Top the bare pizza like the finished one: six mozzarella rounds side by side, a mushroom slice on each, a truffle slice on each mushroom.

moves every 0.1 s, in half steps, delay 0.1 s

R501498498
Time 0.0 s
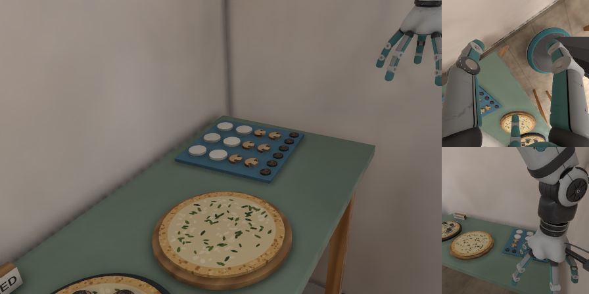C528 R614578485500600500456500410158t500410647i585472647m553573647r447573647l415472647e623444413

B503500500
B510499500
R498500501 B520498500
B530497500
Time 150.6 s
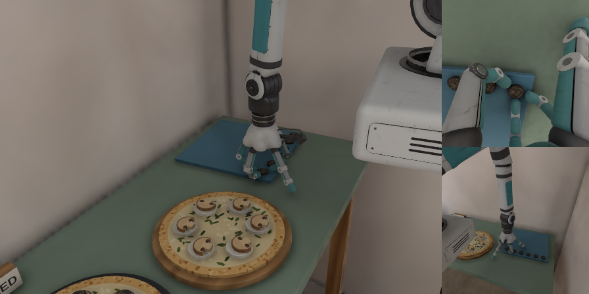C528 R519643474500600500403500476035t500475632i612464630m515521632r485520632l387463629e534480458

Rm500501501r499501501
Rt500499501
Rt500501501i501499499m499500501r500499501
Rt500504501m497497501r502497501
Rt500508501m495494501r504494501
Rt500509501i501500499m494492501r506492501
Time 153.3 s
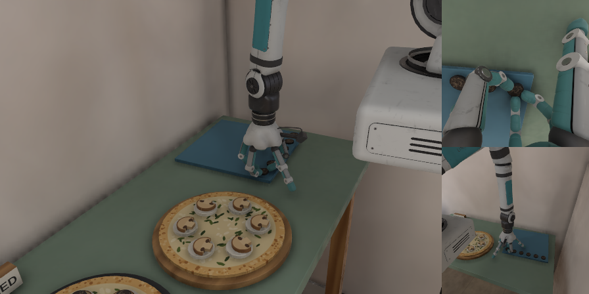C528 R520641474500600500403500476021t500481632i610464632m511515632r489515632l390464632e535479458

R500496500
R502496499
R502494499
R501494498
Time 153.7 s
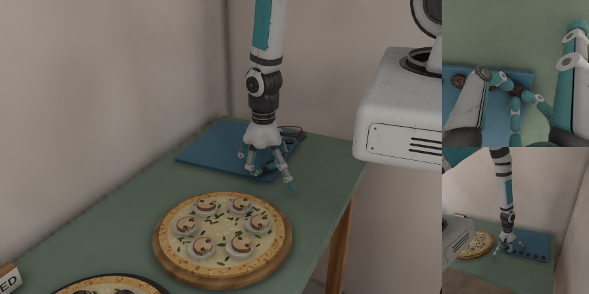C528 R520641474500600500403500476021t500481632i610464632m511515632r489515632l390464632e535479457

R501490498
R502486499
R501480502
R500478500
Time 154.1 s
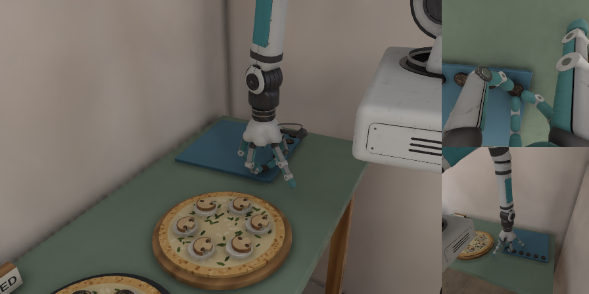C528 R519638474500600500403500476021t500481632i610464632m511515632r489515632l390464632e536476456

R502486499
hold
R502498499
hold
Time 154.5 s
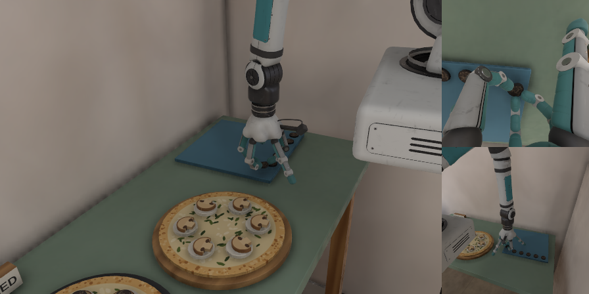C528 R519636474500600500403500476021t500481632i610464632m511515632r489515632l390464632e537475455

R501496498
R501486498
R498474494
R493464481500498500500
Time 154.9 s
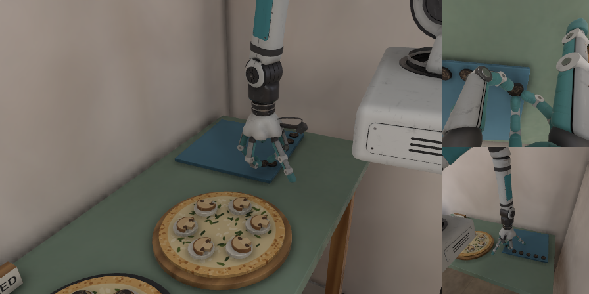C528 R519634474500600500403500476021t500481632i610464632m511515632r489515632l390464632e537474455

R484458465500496500500
R474462445500496500500
R467468426500496500500
R459478414500496500500
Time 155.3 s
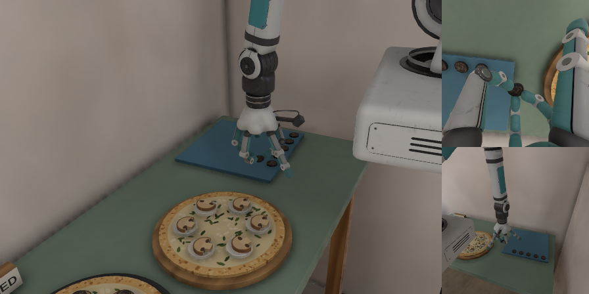C528 R515626464500600500404500474021t500481632i610464632m511515632r489515632l390464632e537466447

R455484407
R454490403498496501500
R452492403498496501500
R454496403498496501500
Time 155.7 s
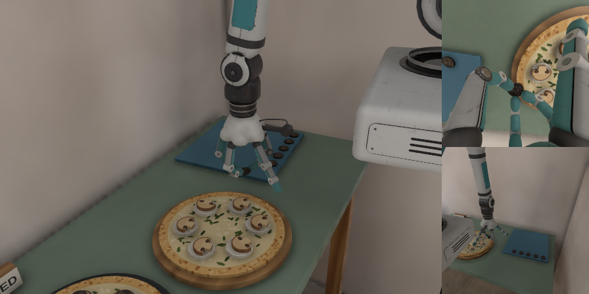C528 R505623444500600500404500471021t500481632i610464632m511515632r489515632l390464632e530463432

R454498403
R454502403498496501500
R452506403
R453510405498496501500
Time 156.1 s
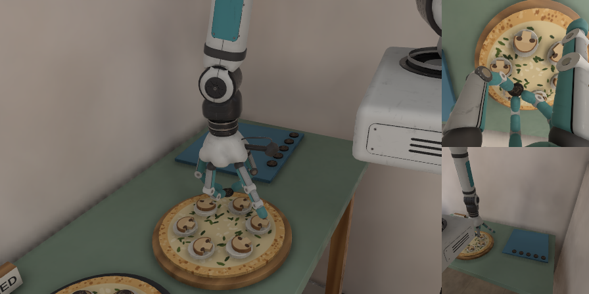C528 R494623422500600500405500468021t500481632i610464632m511515632r489515632l390464632e524463417

R456514408
R463520419499496502500
R470526436499496502500
R480528458
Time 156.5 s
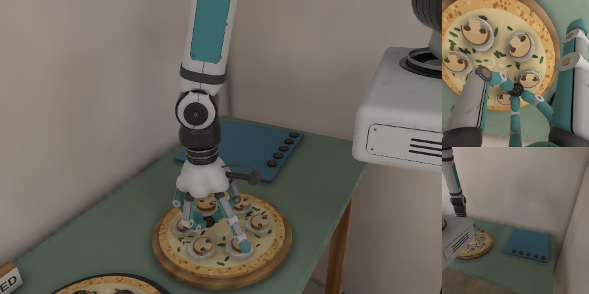C528 R485627403500600500406500466021t500481632i610464632m511515632r489515632l390464632e518467403

R489528476500498500500
R497522490500498500500
R499516496
R502510499
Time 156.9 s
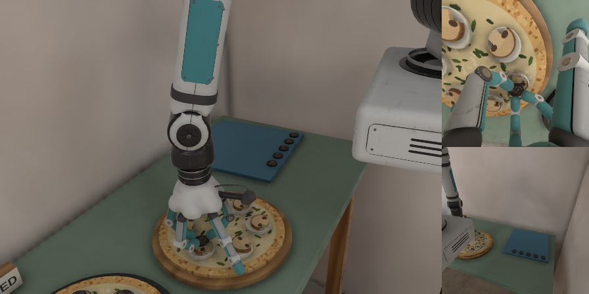C528 R482633398500600500406500465021t500481632i610464632m511515632r489515632l390464632e513473399

hold
R502500501
hold
hold
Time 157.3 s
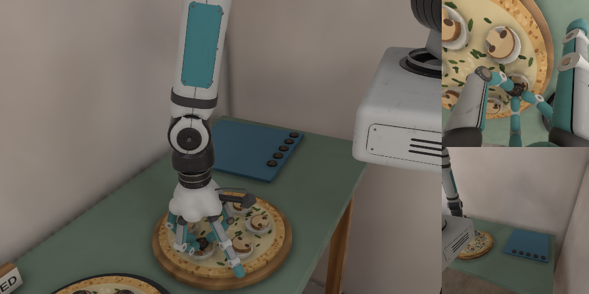C528 R482635398500600500407500465021t500481632i610464632m511515632r489515632l390464632e512474399

hold
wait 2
R503498503
hold
hold
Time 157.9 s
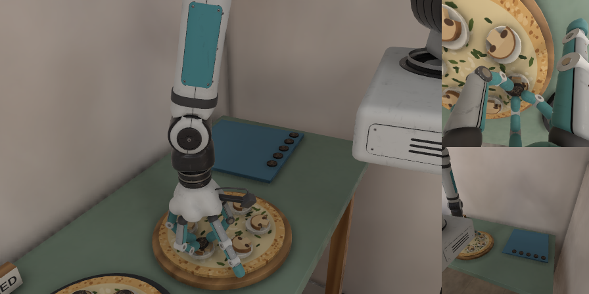C528 R482634398500600500406500465021t500481632i610464632m511515632r489515632l390464632e512474399

hold
Ri501500499l499500499
R502496501t500497500m502502500r498503500
R502492501t500494500i503499497m504505500r496505500l497499497
R504486501t500493500m504506500r496506500
R506476507
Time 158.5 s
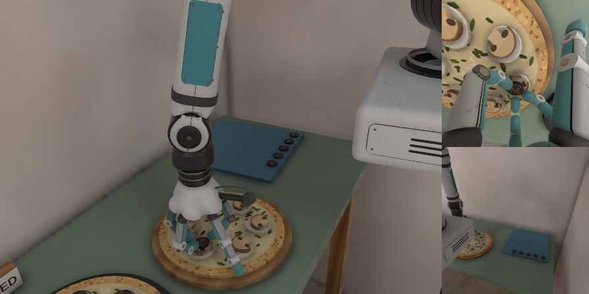C528 R482634398500600500407500465029t500477632i610464632m513518632r487518632l390464632e513474399

R511466518i504499497l496499497
R521464538r499501500
R533470557i502500498l498500498
R542476576
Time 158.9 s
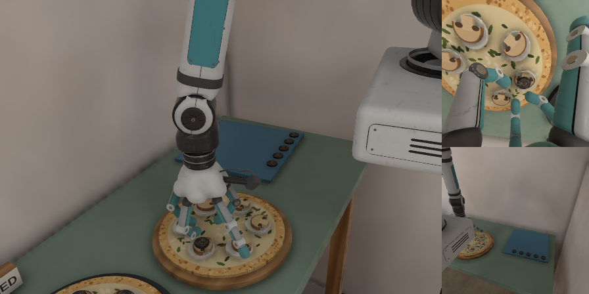C528 R485627404500600500407500464036t500474632i612463629m515521632r485521632l388463629e517468402

R547482587
R550488590500502500500
R550492590
R550494590
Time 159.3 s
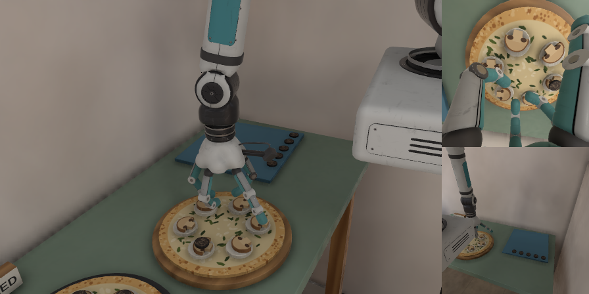C528 R496624425500600499406500465036t500474632i613464629m515521632r485521632l387464629e524463418

R550496590
R550498590
R548498590
R549500592502502499500
